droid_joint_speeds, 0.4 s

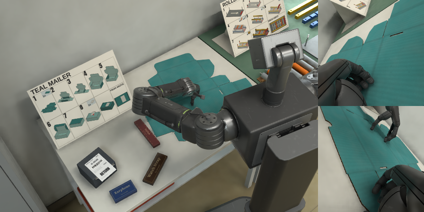R joints 64 67 -120 131 -6 -40 78, 338 -172 -1, 6 5 -100, 82 57 7, 19, tips 14 17 91, 14 61 91, 5 36 63, -9 34 56, -18 33 50. L joints 77 29 -112 93 47 -31 46, 522 29 15, 0 0 -100, -71 70 0, 57, tips 13 -4 105, 18 -73 105, 3 -74 105, -10 -75 102, -24 -76 91. Torso joints 795. Base. Camera -549 598 1391, 61 -22 -76, -39 -92 -5

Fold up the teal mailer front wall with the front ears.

[-0.53, 0.10, 0.34, -0.10, -1.18, 0.11, 0.70, 0.76, 0.000, 0.000, 0.000, 0.000, 0.000, 0.000, 0.000, 0.000, 0.000, 0.000, 0.000, 0.000, 0.000, 0.000, 0.000, 0.01, -0.02, -0.02, -0.05, 0.09, 0.05, -0.07, 0.28, 0.000, 0.000, 0.000, 0.000, 0.000, 0.000, 0.000, 0.000, 0.000, 0.000, 0.000, 0.000, 0.000, 0.000, 0.000, -0.002, 0.000, 0.000, 0.000]
